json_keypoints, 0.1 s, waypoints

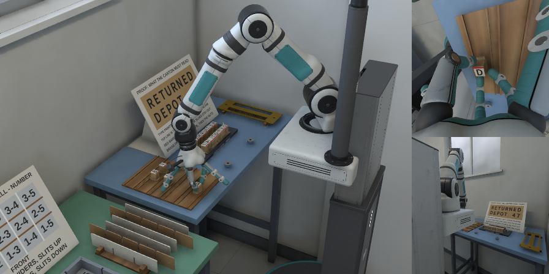R 415 256 45, -19 1 -98, 38 -92 -8, 34, tips 0 -25 146, 112 -36 129, 14 20 147, -15 20 147, -113 -37 129. Base. Camera -392 1678 1220, 41 -76 -51, -88 -47 -1
{"arm": {"points": [437.6, 255.2, 162.6, 404.5, 280.7, 47.0, 424.6, 231.3, 42.7], "thumb": [0.0, -24.6, 146.4], "index": [112.4, -36.3, 129.1], "middle": [14.3, 19.9, 146.6], "ring": [-15.0, 20.3, 146.6], "little": [-113.3, -36.9, 128.7]}, "base": [0.0, 0.0, 0.000]}

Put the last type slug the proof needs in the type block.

{"arm": {"points": [436.8, 255.6, 162.9, 405.8, 277.4, 46.7, 423.1, 234.7, 43.2], "thumb": [0.0, -19.6, 146.4], "index": [112.5, -36.3, 129.0], "middle": [11.3, 15.9, 146.6], "ring": [-12.0, 16.3, 146.6], "little": [-113.3, -36.7, 128.8]}, "base": [-0.2, -0.6, 0.000]}
